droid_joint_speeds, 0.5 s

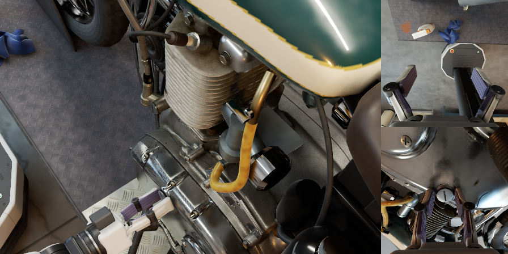R joints 143 121 86 -125 40 145, 426 -620 825, 100 0 0, 0 77 -64, 38. L joints 145 0 130 -2 -15 1, 426 248 988, 0 0 -100, 0 -100 0, 96. Torso joints 697. Camera 212 -889 1719, 35 35 -87, 80 -60 8

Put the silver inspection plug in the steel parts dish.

[0.01, 0.01, -0.01, -0.02, 0.00, 0.58, 0.82, 0.00, 0.00, 0.00, 0.00, 0.00, 0.00, 0.00, 0.000]
